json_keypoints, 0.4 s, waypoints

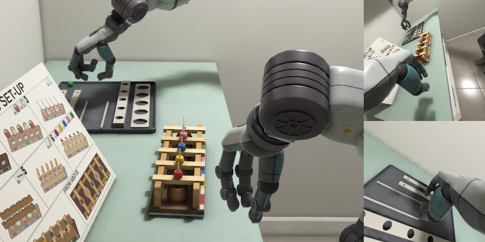R 792 -494 90, -1 0 -100, 96 -27 -1, 12, tips 24 35 133, 26 81 135, 8 54 93. L 637 349 140, 0 0 -100, -15 99 0, 20, tips 21 -38 153, 30 -78 155, 6 -78 154. Base. Camera 923 974 559, -25 -89 -38, -96 26 2
{"right": {"points": [792.7, -493.8, 209.9, 776.0, -489.9, 90.0, 807.1, -498.8, 89.8], "thumb": [24.2, 34.8, 133.1], "index": [26.0, 81.0, 135.0], "middle": [8.5, 54.1, 92.7]}, "left": {"points": [637.9, 349.3, 260.4, 634.4, 368.6, 140.4, 640.3, 329.3, 140.5], "thumb": [21.2, -37.9, 153.0], "index": [29.8, -77.7, 154.6], "middle": [5.9, -78.4, 154.1]}, "base": [0.0, 0.0, 0.000]}

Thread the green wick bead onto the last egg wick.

{"right": {"points": [825.5, -641.7, 184.3, 810.4, -637.2, 64.3, 841.5, -645.6, 64.4], "thumb": [24.2, 34.4, 133.3], "index": [25.8, 80.4, 135.2], "middle": [8.5, 54.9, 92.8]}, "left": {"points": [638.5, 349.2, 261.5, 635.1, 368.8, 141.4, 641.0, 329.0, 141.5], "thumb": [21.0, -37.9, 153.0], "index": [29.8, -77.9, 154.7], "middle": [6.0, -78.5, 154.1]}}
